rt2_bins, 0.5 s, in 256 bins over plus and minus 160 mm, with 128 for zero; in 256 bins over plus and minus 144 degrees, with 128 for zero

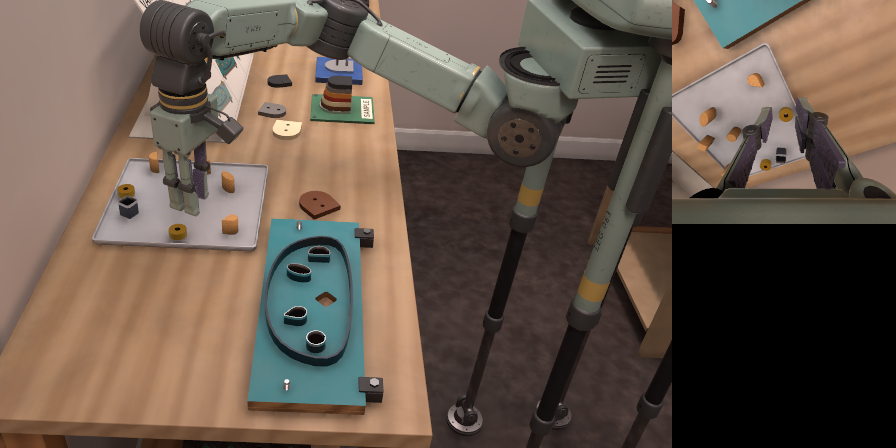R 770 79 94, -1 0 -100, 58 81 0, 30. Base. Camera 740 935 687, -17 -78 -60, -98 17 6

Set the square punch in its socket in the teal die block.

0 198 73 117 128 128 125 191 128 128 128
